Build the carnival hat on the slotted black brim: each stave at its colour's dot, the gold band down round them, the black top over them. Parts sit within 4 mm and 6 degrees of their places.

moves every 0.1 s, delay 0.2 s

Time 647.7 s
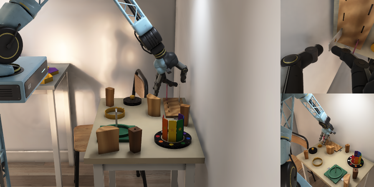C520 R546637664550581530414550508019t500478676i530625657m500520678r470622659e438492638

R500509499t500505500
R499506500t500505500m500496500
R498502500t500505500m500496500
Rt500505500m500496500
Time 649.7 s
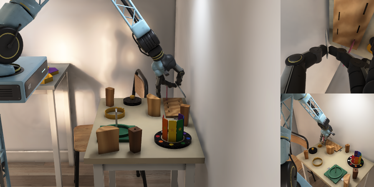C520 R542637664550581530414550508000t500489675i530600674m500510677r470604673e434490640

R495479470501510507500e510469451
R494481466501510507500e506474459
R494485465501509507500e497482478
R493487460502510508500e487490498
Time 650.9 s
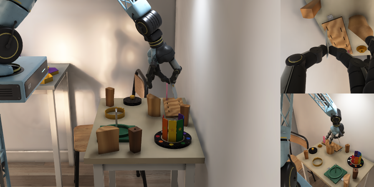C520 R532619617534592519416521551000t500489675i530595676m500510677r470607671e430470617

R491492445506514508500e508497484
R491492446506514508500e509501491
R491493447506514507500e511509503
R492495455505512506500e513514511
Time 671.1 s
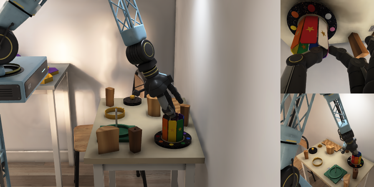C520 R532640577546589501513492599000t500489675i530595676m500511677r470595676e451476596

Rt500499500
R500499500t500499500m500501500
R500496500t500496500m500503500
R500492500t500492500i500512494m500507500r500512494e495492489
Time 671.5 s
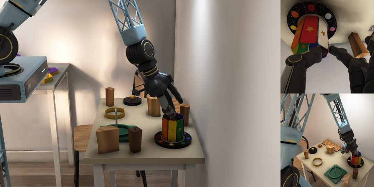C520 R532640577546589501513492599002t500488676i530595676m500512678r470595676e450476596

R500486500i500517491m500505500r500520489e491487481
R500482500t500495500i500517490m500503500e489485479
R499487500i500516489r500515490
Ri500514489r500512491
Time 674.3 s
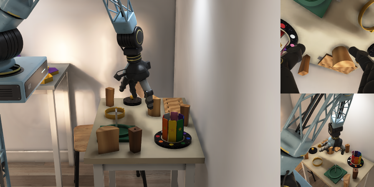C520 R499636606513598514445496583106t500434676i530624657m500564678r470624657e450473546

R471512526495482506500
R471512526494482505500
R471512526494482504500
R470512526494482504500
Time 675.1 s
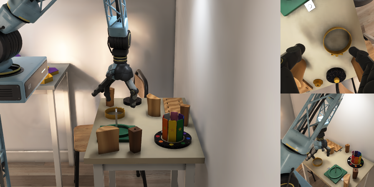C520 R475646627498600500411498546107t500434676i530624657m500564678r470624657e463483563

R496502504
hold
hold
R501509501
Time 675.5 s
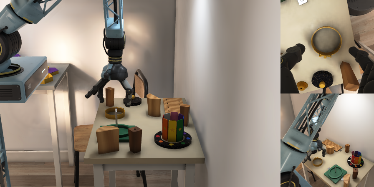C520 R470648630497600496408498539107t500434676i530624657m500564678r470624657e464484567

R501517503
R501522503
R501520501t500504500m500498500
R499516500t500507500m500495500
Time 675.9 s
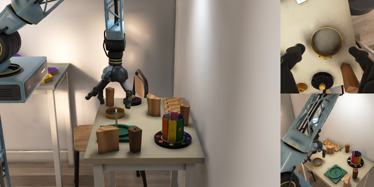C520 R471652631496600496408498539107t500434676i530624657m500564678r470624657e467488570

R500512500m500491500
R500507500t500503500m500495500
Rm500495500
Rm500496500
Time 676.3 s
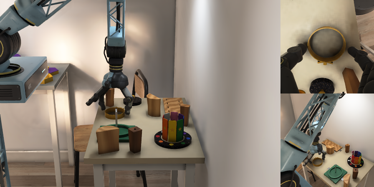C520 R471659631496600496408498539095t500440676i530624657m500558678r470624657e470492573

Rt500502500
Rt500504500m500498500
Rt500504500
Rt500501500m500497500
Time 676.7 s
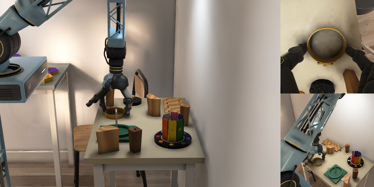C520 R471659631496600496408498539091t500440676i530624657m500554678r470624657e470492573

Rt500503500i500498502m500491500r500497503
Rt500507500i500494505m500485499r500493506
Rt500508500i500490508
Rt500510500i500491507m500487499r500492506
R499496500t500507500i500492506m500492500r500492506
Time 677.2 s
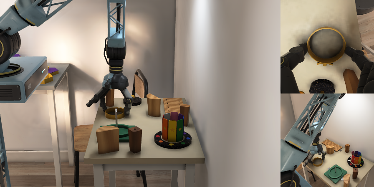C520 R471659631496600496408498539086t500441676i530621661m500551678r470620661e470492573

R499489500500499500500t500505500i500492505m500495500r500492506
R501479498500495500500t500503500m500496500r500492505
R505471495500488501500t500502500i500497502m500497500r500497502
R510468490500482501500t500501500i500501499m500498500r500501499
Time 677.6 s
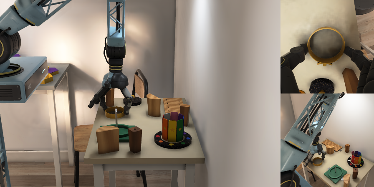C520 R471656631497600496407498538085t500443676i530610668m500550678r470611668e468489571

R514470485500480500500i500504497m500499500r500504497
R518475480500480500500i500506496r500506496
R521478477500480500500i500507495m500499500r500507495e493496461
R523482475500479501500t500501500i500507495r500507495e495499460
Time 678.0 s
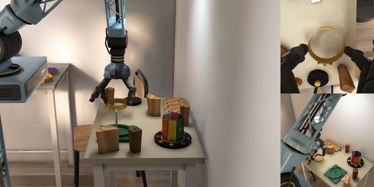C520 R475644627498600495401498514086t500442676i530610668m500551678r470611668e463483558

R523484475500479501500t500500499i500505496r500505496e495500464
R523486475500480500500i500504497r500504497e494500467
R524488474500480500500t500501500m500497500e494501468
R525490472500480500500i500501500m500498500r500500499e494503468
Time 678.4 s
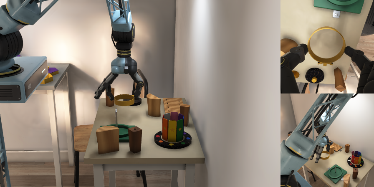C520 R484636617498600494401497485087t500442676i530618662m500552678r470618662e461483543

R525491473500480500500
R524491473500480500500
R525492473500480500500t500502500i500501499r500501500
R525493473500479500500t500503500m500497499r500500501
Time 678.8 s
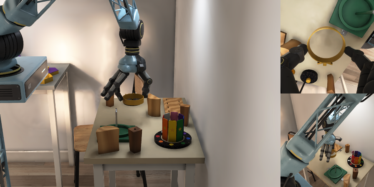C520 R494632606500600494409497458087t500442676i530620661m500552678r470618662e458485530

R525494473500479499500i500500499m500496499r500498502
R525495473500480499500i500497502r500495504
R525496472500480500500i500495504m500497500
R526497472500480500500t500502500i500497503m500498500r500498501
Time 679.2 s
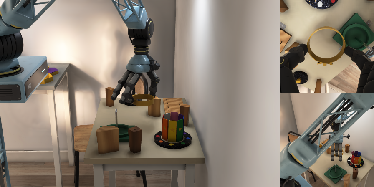C520 R504629594502600495426498433087t500442676i530619661m500551678r470618663e456489519

R525497472501480500500i500499501r500501499
R525498472500480500500t500501500i500501499r500503498
R525499472500480499500i500502498m500499500r500504497
R526500473500480499500i500503497r500503498
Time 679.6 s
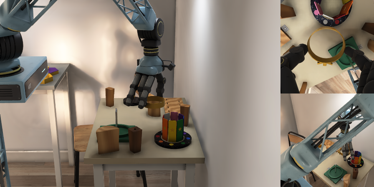C520 R514628583503600496447498415087t500442676i530616664m500551678r470616664e455494508

R526500472500480499500i500503497r500502498
R523503474500481500500i500503498r500502498
R520506478500483500500t500502500m500498500r500501499
R513506485500488500500i500500501m500497500r500500501
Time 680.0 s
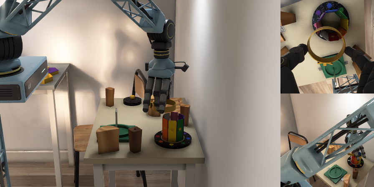C520 R524628571504600497474498404087t500442676i530619661m500552678r470619661e454501499

R506504494i500497502
R501501499i500499500r500497502
Rr500500499
hold
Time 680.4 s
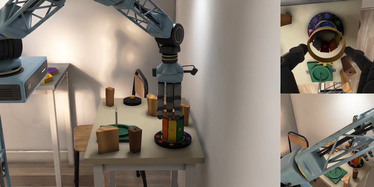C520 R529630566504600498488498401087t500442676i530618663m500552678r470620662e454505496

R500500501499500500500
R503501507493500501500i500506495m500498500
R505502512487500502500
R505504512487500502500
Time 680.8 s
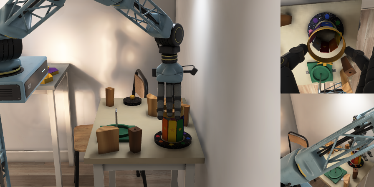C520 R529630566504600496487497401087t500442676i530615665m500552678r470615665e456504499

R503507507491500502500r500506495
R501507500
R500507499
R500504498
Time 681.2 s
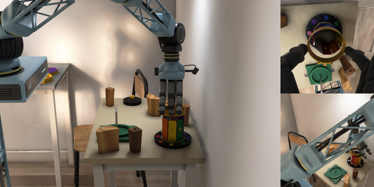C520 R530632570501598482488482402087t500442676i530618663m500552678r470616664e463504510

R499501497m500497500
R500500497
R500499497
R500500496
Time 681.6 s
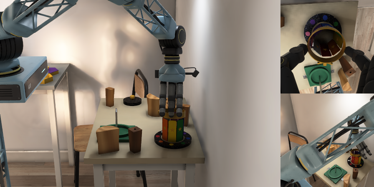C520 R530633569501598481488482402087t500442676i530618663m500552678r470618663e463504509

R500500496
hold
hold
Rm500498500
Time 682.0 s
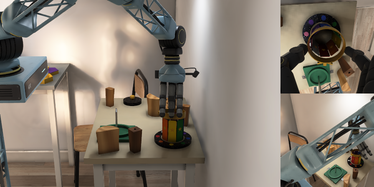C520 R530633567501598481488482402087t500442676i530618663m500552678r470618663e463504508

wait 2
R500501499504500500500
R501502497508500500500m500497500
R500503496509500500500
R500503497508500501500
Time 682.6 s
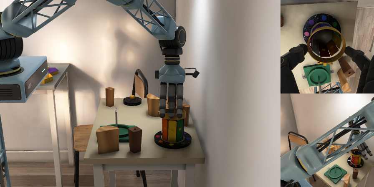C520 R531634567501599486488487402087t500442676i530618663m500552678r470618663e461506505

R500504499507500501500
R500505498506500500500
R500505499
R500505501
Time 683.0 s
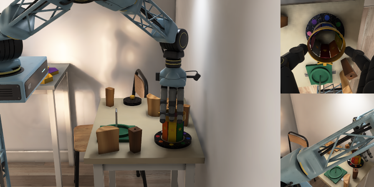C520 R531635566501600496488496401087t500442676i530618663m500552678r470618663e459509498

hold
hold
hold
Rm500498500
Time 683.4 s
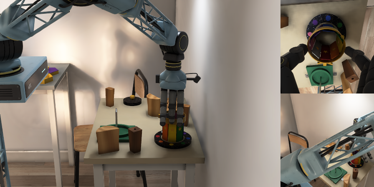C520 R531637566501600497488497401087t500442676i530618663m500552678r470618663e459510498

hold
R499501500
R499505500
R500509500m500497500e503509497
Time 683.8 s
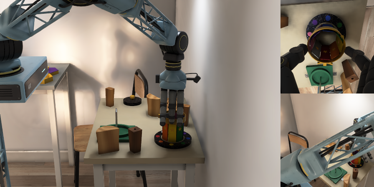C520 R531637566501600497488497401087t500442676i530618663m500552678r470618663e459510498

R500515499e505512497
R500519499
R500524500
R500525501
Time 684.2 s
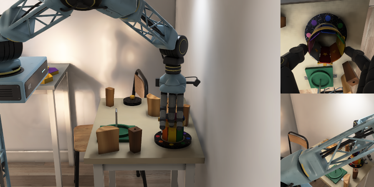C520 R531642566501600497488497401087t500442676i530618663m500552678r470618663e461514497

R500524500
R500519500
R500515500
R501511500
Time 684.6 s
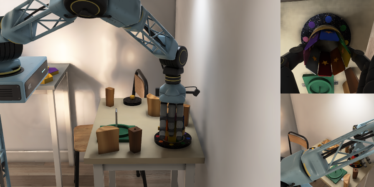C520 R531652566501600497488497401087t500442676i530618663m500552678r470618663e464519497

R501508499
R500505500
hold
Rm500498500
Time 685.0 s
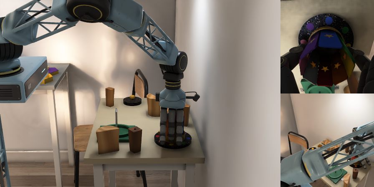C520 R531656566501600497488497401087t500442676i530618663m500552678r470618663e466522498

hold
hold
Rt500501500i500505496r500504496
Ri500502499m500499500r500502499
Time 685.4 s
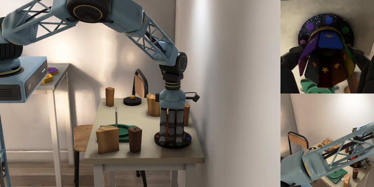C520 R531656566501600497488497401087t500442676i530618663m500552678r470618663e466522498

Rt500499500i500499500m500501500r500501500
Ri500498502
Ri500498502m500501500
Rt500498500i500501500m500501500
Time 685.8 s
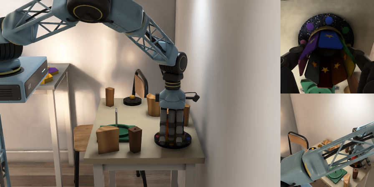C520 R531656566501600497488497401089t500441676i530618663m500553678r470619662e466522498

Rt500498500m500502500
R500499500t500494500m500506500
R500498500t500496500i500504496m500507500r500504497
R500494500i500506495r500505495
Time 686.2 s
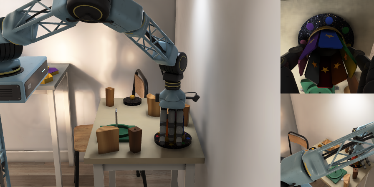C520 R531656566501600497488497401093t500439676i530617664m500555678r470618663e466521498

R500488500t500501500i500505496r500505495
R500480500t500501500i500505496m500501500r500504496
R500473500i500505496
R500465500r500502499
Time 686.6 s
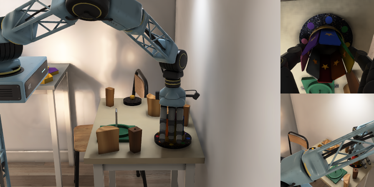C520 R531651566501600497488497401100t500437676i530621660m500560678r470623658e464519498

R500459500
R500459500i500503497
R500466500
R500481500
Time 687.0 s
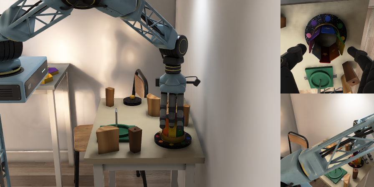C520 R531636566501600497488497401100t500438676i530623659m500560678r470625657e459510497

R500492500
hold
hold
hold
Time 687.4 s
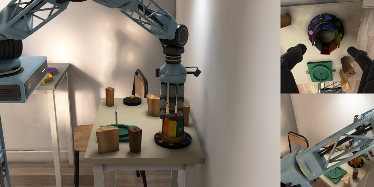C520 R531631566501600497488497401100t500438676i530622659m500560678r470625657e457507497

R496501511500507502500t500503500i500503498m500496500
R491500522501514503500t500507500m500493500
R488500532501518503500t500510500m500490500
R487500533501519503500t500510500m500489500
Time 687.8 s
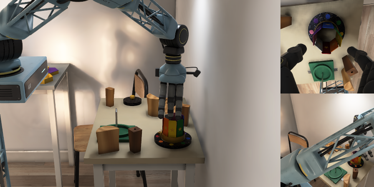C520 R529631570499600498479497402095t500440676i530623658m500557678r470625657e458507500

R486500533501520503500t500508500m500488500
R487500533501520504500t500506500m500488500
R486500533501520504500t500507500m500488500
R487501533502520503500t500509500m500488500
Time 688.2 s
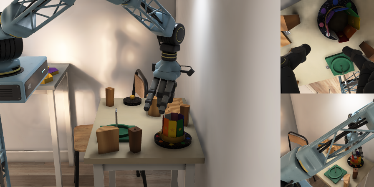C520 R524631584494600500453497412072t500449676i530625657m500544678r470625657e462504508

R486501532502520503500t500511500m500488500e507499513
R486500532503519503500t500512500m500495500e506499513
R487500533503519503500t500512500m500496500e505497514
R487501533503520502500t500502500i500499501m500496500e504495514
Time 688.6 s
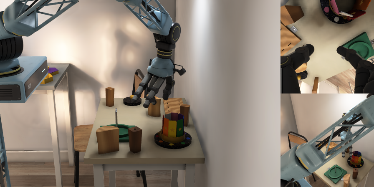C520 R518631597490599505430497428048t500460676i530625657m500531678r470625657e465503515

R486501533503520502500t500503499i500496504m500490498r500497502e504494515
R485501532503520502500t500502500i500501500m500499500r500500499
R486501532503520502500t500501500i500501499m500501500r500501499
R486502533504520502500t500504499i500500499m500498499r500500501
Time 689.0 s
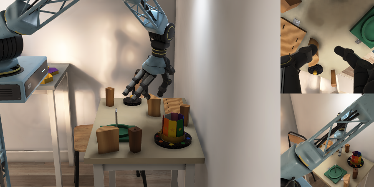C520 R513632611490599512413497451037t500465676i530623658m500525677r470622659e467500522

R486502532504519502500t500501500i500501499m500502500r500501499
R486502532504519501500t500500501m500501500
R485502532504520501500t500503500i500503497m500497500r500499500
R485502532504520500500t500506499i500498501m500491498r500498501
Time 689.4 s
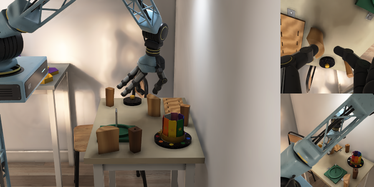C520 R508633624492598519403497477037t500467676i530621660m500527677r470621660e468497530

R486502532504520500500t500508498i500494505m500489497r500496504
R485503533504520500500t500501500i500505496m500505501r500503497
R486504532503520500500t500498501i500510491r500506495
R485504532503520500500i500509492r500509492
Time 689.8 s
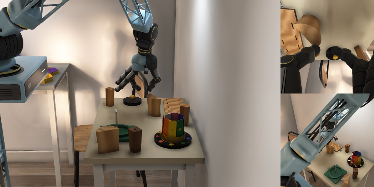C520 R502634638498597526400497505024t500472675i530616665m500519675r470616665e466490542

R485504532503520499500
R486505531504519499500i500505496e488482548
R488504527503516498500e489487541
R490505521502514499500i500503497e488489539
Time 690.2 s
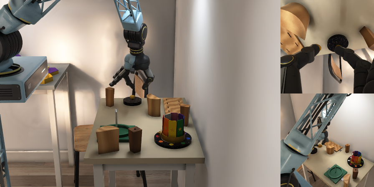C520 R496636651507595530405497532036t500469676i530622659m500528678r470624657e462482561

R491504519502512499500
R492504518502511499500
R493504515501509499500
R494505512501508499500
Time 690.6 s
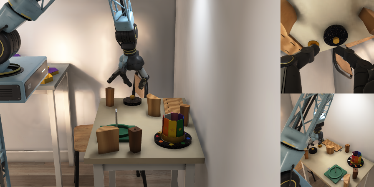C520 R493638660513594531413496549036t500469676i530625657m500528678r470625657e457478578

R495505512501508499500
R495505512501508499500
R495505511501508499500
R496507509501508499500
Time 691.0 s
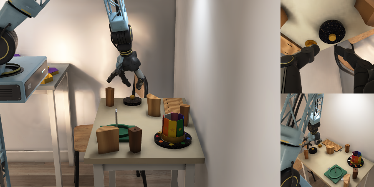C520 R491640665517594531419496558036t500469676i530625656m500528678r470625657e450475594

R496509507501507499500
R496509507500507498500
R498506505500505498500
R499502504500503499500
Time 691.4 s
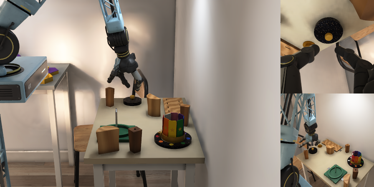C520 R489643668521593530425496566036t500469676i530625656m500528678r470625657e441474610

hold
hold
hold
R499500500
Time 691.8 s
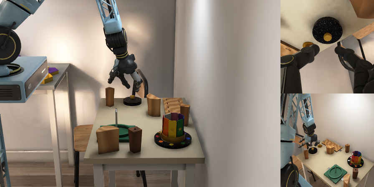C520 R489644669523593530427496568036t500469676i530625656m500528678r470625657e439475614

hold
R499505499
R498514500
R498521501e495514529
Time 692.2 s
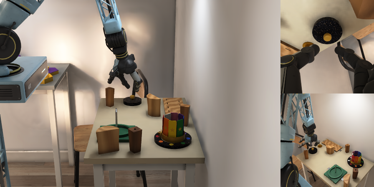C520 R489644669523593530427496568036t500469676i530625656m500528678r470625657e438475615

R499522501e495515530
R499518500t500504500m500497500e497513525
R500514499t500507500m500493500e499511518
R500509500t500510500m500490500e499507512
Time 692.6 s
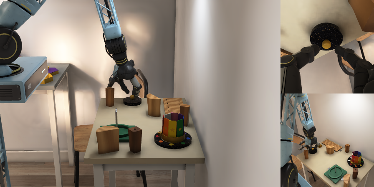C520 R488652669523593530427496568035t500470676i530625656m500528678r470625657e438480625

Rt500502500i500499501m500498500r500499501e499504505
R500500500t500505499i500495504m500493498r500496504
Rt500502500i500500501m500499500r500500501
R500500500t500501500m500500501
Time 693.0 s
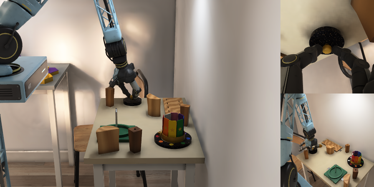C520 R488655669523593530427496568022t500476676i530624658m500521677r470624657e438482628

Rt500503499i500501500m500497499r500500499
Rt500507498i500493506m500490497r500495504
Rm500489496r500492507
Rt500507498i500492506r500492506
